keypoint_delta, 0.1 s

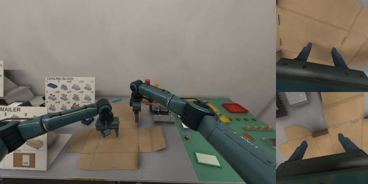R -4 436 452, 1 100 0, -5 0 -100, 96. L -157 482 335, 0 100 1, -100 0 -9, 62. Base. Camera 544, 0 50 86, 100 0 0

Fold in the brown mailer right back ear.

R503521509494500500506500500 L471459488540500500460500500
